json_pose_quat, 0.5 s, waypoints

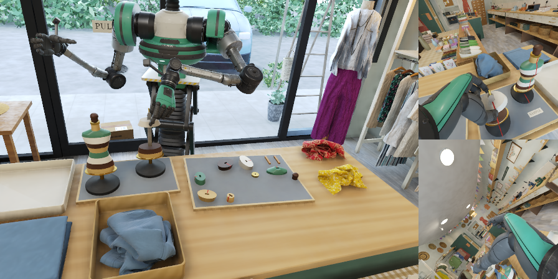R 383 -351 476, 54 83 17, 80 -56 22, 96, tips 15 -12 123, 21 106 124, 4 106 125, -13 107 122, -28 104 102. L 467 0 234, 15 -43 -89, -94 -33 0, 27, tips 16 -16 124, 16 -72 125, 6 -45 63, -10 -43 56, -22 -42 51. Base. Camera 1429 239 697, -88 -2 -48, -6 100 7
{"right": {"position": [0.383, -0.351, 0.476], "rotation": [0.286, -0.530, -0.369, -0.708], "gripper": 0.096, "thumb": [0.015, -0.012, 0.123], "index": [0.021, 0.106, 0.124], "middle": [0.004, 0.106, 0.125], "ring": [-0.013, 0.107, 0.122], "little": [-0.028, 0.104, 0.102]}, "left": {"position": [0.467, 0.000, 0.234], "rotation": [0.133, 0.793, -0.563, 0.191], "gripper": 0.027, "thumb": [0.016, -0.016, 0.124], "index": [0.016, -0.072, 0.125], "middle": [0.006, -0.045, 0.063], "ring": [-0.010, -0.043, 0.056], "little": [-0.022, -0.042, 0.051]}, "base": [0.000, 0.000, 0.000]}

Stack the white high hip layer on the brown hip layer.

{"right": {"position": [0.384, -0.350, 0.477], "rotation": [0.286, -0.530, -0.369, -0.707]}, "left": {"position": [0.468, 0.001, 0.146], "rotation": [0.132, 0.793, -0.563, 0.191], "gripper": 0.013, "thumb": [0.017, -0.034, 0.121], "index": [0.017, -0.056, 0.121], "middle": [0.006, -0.044, 0.063], "ring": [-0.010, -0.042, 0.056], "little": [-0.021, -0.040, 0.053]}}
